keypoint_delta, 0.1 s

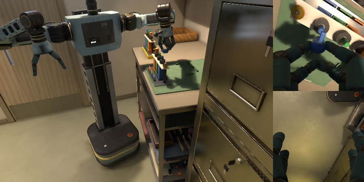R -442 309 755, 0 100 0, 88 0 48, 112, tips 19 -66 131, 19 66 131, -19 66 131, -19 -66 131. L 168 330 1009, 11 99 4, -59 4 81, 16, tips 18 16 131, 19 -16 131, -19 -6 128, -19 6 128. Base. Camera 1402, -3 52 85, 100 6 0

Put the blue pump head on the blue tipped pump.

R500500500500500500500500500 L490508491512500491486502510t500489496i501517493m500506497r500494497 B500500500
